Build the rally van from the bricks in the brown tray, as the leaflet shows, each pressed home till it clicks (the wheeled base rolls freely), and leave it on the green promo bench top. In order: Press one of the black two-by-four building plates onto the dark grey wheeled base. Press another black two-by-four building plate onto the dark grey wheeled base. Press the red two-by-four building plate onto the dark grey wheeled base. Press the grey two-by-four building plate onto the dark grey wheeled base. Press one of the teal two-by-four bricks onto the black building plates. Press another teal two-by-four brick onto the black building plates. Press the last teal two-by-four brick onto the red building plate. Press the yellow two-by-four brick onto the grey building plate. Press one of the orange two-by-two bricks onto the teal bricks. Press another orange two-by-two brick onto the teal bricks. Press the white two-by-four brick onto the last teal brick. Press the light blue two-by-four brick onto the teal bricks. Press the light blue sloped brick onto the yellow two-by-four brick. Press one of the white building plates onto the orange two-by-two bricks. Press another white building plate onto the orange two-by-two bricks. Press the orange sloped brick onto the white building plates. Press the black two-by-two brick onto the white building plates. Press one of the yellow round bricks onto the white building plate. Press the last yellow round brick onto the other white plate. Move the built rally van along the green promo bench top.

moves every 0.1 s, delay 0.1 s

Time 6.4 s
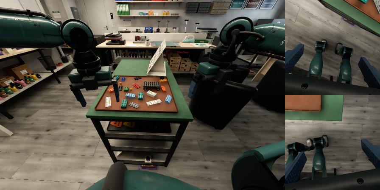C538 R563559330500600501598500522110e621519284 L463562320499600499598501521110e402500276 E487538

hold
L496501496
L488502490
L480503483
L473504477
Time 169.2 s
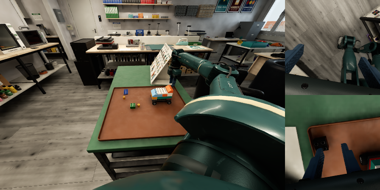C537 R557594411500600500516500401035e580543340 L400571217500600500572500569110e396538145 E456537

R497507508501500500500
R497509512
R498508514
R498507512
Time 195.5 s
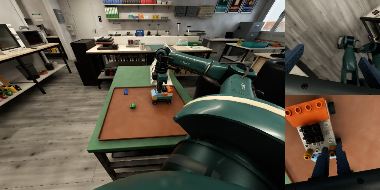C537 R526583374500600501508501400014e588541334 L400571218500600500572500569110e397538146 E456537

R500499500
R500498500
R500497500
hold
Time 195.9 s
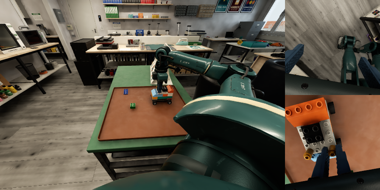C537 R526583374501600500508499400014e588541334 L400571217500600500572500569110e396538145 E456537

hold
hold
R500499501
R500499501501500499500
hold
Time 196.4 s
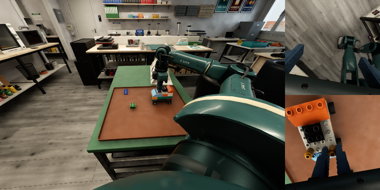C537 R526582374501600500508500400014e588541334 L400571217500600500572500569110e396538145 E456537

R500502500
R501503500
R501504500
R500505500
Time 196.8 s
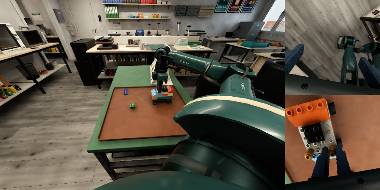C537 R526583374501600500508500400014e588541334 L400571217500600500572500569110e396538145 E456537

R500506500
R500507500
R500508500499500500500
hold
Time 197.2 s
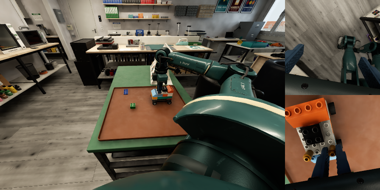C537 R526584374501600501508501400014e588541334 L400571218500600500572500569110e396538145 E456537

hold
hold
R501504501
R501501501500500499510
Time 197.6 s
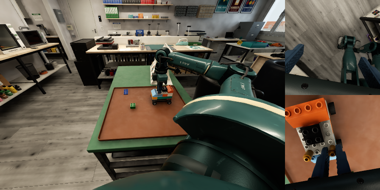C537 R526584374501600500508500400014e588541334 L400571218500600500572500569110e397538145 E456537

hold
R500500500500500500500
hold
R500498500
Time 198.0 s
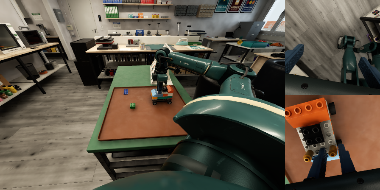C537 R526584374502600500508500400024e588541334 L400571217500600500572500569110e396538145 E456537

R500493500
R499487500
R499480500500500501500
R500476500
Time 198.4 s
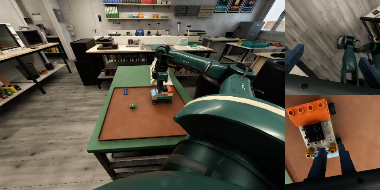C537 R526580374501600500508500400024e588541334 L400571217500600500572500569110e396538145 E456537

R500478500500500501500
R499484500
R500492500
hold
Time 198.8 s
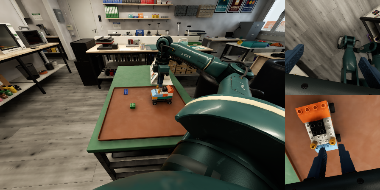C537 R526572374500600500508500400024e587540335 L400571217500600500572500569110e396538145 E456537

hold
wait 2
B501503498
B503506496
B504510494
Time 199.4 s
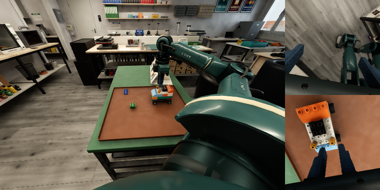C537 R526572374500600500508500400024e586540335 L400571217500600500572500569110e397538145 E456537

B505513493
B507516491
B508519489
B509522487
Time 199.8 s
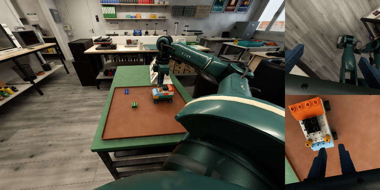C537 R526572374500600500508500400024e587540336 L400571217500600500572500569110e398538145 E456537

B510524485
B511526484
B512528483
B514531481
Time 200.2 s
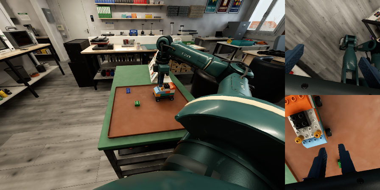C537 R526572374500600500508500400024e587540336 L400571217500600500572500569110e398538145 E456537

B515533480
B515535479
B515536478
B516537477
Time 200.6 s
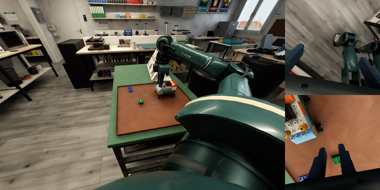C537 R526572374500600500508500400024e588540337 L400571217500600500572500569110e399538145 E456537

B517538477
B517539477
B517539477
B517539476
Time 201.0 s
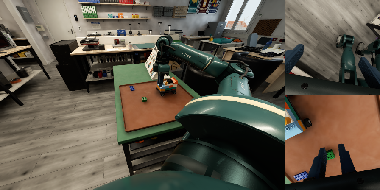C537 R526572374500600500508500400024e588540337 L400571217500600500572500569110e399538145 E456537

B517539476
B516539476
B516537477
B516536478
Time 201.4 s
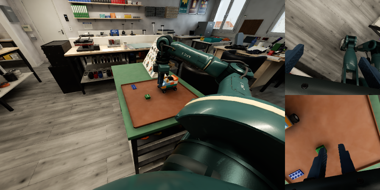C537 R526572374500600500508500400024e588540337 L400571218500600500572500569110e399538145 E456537

R500500501 B516535479
B515534480
B514533480
B513531481
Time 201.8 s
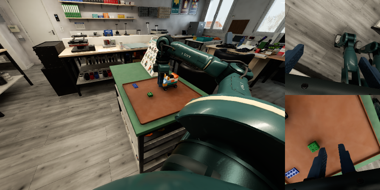C537 R526572374500600500508500400024e588540337 L400571217500600500572500569110e399538145 E456537

B512528483
B511526485
B509523486
B508521487
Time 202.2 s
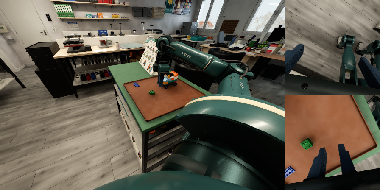C537 R526572374500600500508500400024e587540336 L400571217500600500572500569110e398538145 E456537

B508518489
B507515491
B505511493
B503508495
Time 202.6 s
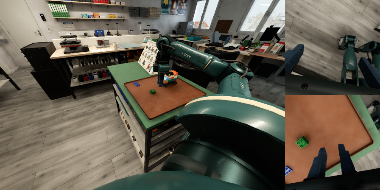C537 R526572374500600500508500400024e587540336 L400571217500600500572500569110e398538145 E456537

B502505497
B501503498
B505502497
B513503493
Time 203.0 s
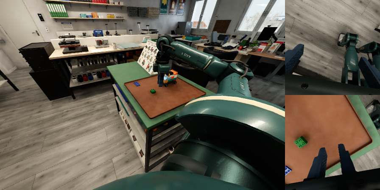C537 R526572374500600500508500400024e587540335 L400571217500600500572500569110e397538145 E456537

B522505487
B531507482
B539508477
B547510472
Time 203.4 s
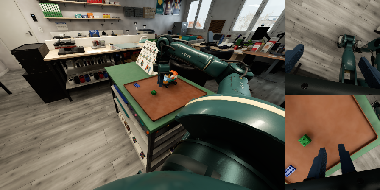C537 R526572374500600500508500400024e587540335 L400571218500600500572500569110e399538143 E456537

B553511469
B559512466
B563513463
B565514461
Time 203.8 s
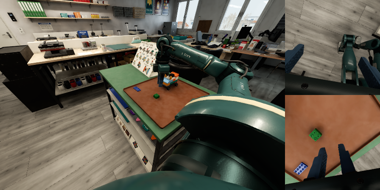C537 R526572374500600500508500400024e588540335 L400571218500600500572500569110e401538142 E456537

B567514460
B568513460
B567513461
B565513462
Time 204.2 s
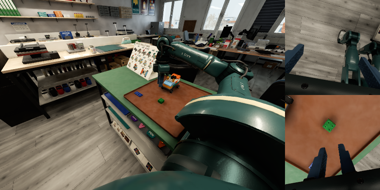C537 R526572374500600500508500400024e588540334 L400571217500600500572500569110e401538142 E456537

B562513463
B557512466
B551510470
B544509474
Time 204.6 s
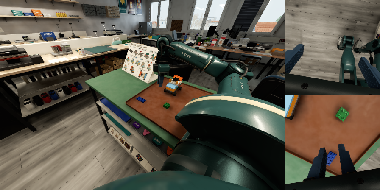C537 R526572374500600500508500400024e588540335 L400571217500600500572500569110e400538142 E456537

B536508478
B528506483
B520504489
B510503494
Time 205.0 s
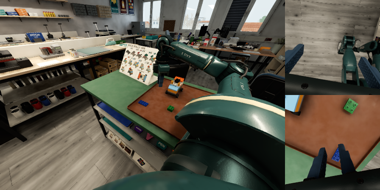C537 R526572374500600500508500400024e587540335 L400571217500600500572500569110e398538144 E456537

hold
hold
hold
hold
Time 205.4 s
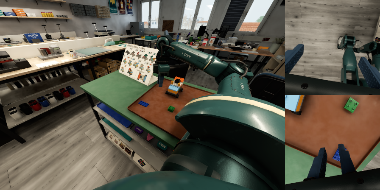C537 R526572374500600500508500400024e586540336 L400571218500600500572500569110e396538145 E456537

hold
hold
R508501506500494500540
R518503514500488500540
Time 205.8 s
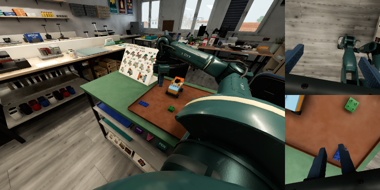C537 R526572374500600500509500400024e586540335 L400571217500600500572500569110e396538145 E456537

R530505523500481500540
R538506530500474500540
R544507534500470500537
R546507536500468500500
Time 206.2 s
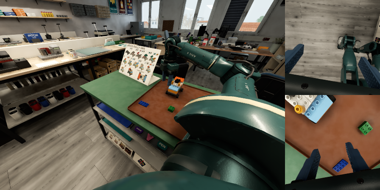C537 R540574385500600500540500408056e590540333 L400571217500600500572500569110e396538145 E456537

R545506535500469500500
R541506532500472499500
R531505525501478499500
R520503517501485500500
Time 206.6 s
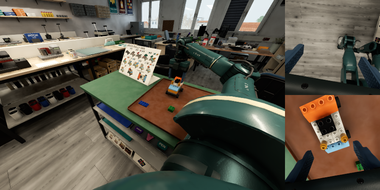C537 R559577399500600500575500433080e590540333 L400571217500600500572500569110e396538145 E456537

R510501509500492500500
hold
R500500500
hold
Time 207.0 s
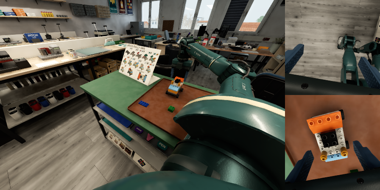C537 R562578403499600500581500442080e588540334 L400571217500600500572500569110e396538145 E456537

hold
hold
R499508501
R499516502
R499524502
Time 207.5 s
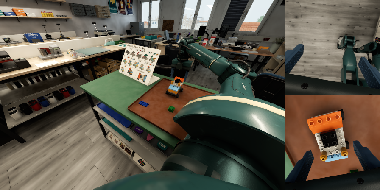C537 R562579403500600500581500441080e588541334 L400571217500600500572500569110e396538145 E456537

R500529501
R500531500
R500530500
R500525499
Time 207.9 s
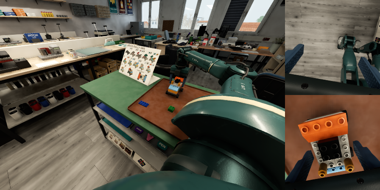C537 R562591403500600500581500441080e589541333 L400571217500600500572500569110e396538145 E456537

R500518499
R500510500
hold
hold
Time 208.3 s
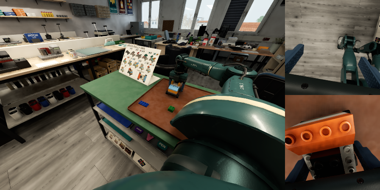C537 R562599403500600500581500441080e589542333 L400571217500600500572500569110e396538145 E456537

R500500500501499500460
R500500500500499500460
R501500500500500500460
R500499500500500500460
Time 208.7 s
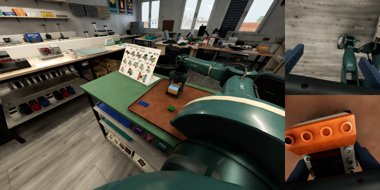C537 R562599403500600500581500442071e589542333 L400571217500600500572500569110e396538145 E456537

R500500500500500499460
R500500500500500499490
R500500500500500500490
R500500500500500500490
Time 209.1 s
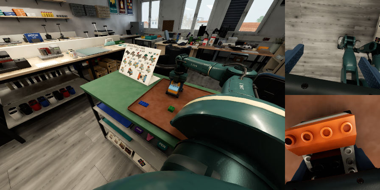C537 R562599403500600500581500442063e589542333 L400571217500600500572500569110e396538145 E456537

hold
hold
hold
hold
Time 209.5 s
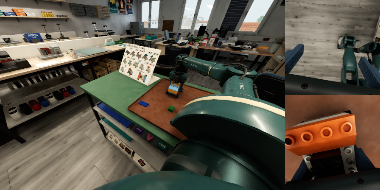C537 R562599403500600500581500442063e589542333 L400571217500600500572500569110e396538145 E456537

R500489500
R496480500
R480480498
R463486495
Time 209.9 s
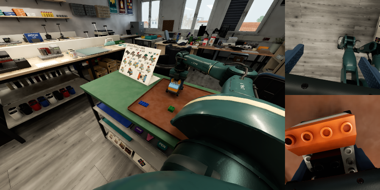C537 R560594403500600500581500442063e589542333 L400571217500600500572500569110e396538145 E456537

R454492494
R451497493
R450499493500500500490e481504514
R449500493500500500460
